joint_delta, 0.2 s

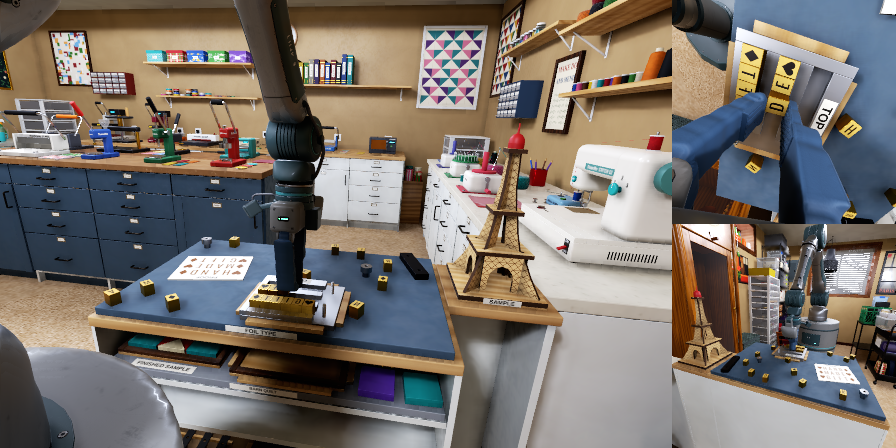R joints -3 37 114 -2 35 81, 501 16 57, -10 -3 -100, 97 23 -10, 21. Torso joints 206. Base. Camera 11 -259 340, 89 35 -30, 38 -92 3

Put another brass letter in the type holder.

R501508499503493496498 B500500500
